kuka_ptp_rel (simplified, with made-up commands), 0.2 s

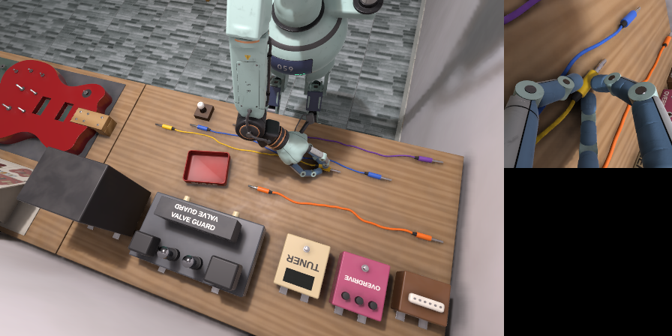R joints 5 41 116 -102 -52 81, 432 153 20, 8 76 -65, 89 24 38, 12, tips 0 -15 146, 11 6 145, -13 8 146. Torso joints 284. Base. Camera 756 121 811, -33 -19 -93, -23 97 -12

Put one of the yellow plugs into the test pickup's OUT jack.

PTP_REL {A1 -0.33, A2 -1.98, A3 0.36, A4 -0.95, A5 -0.22, A6 2.04}
GRIP(8.5)
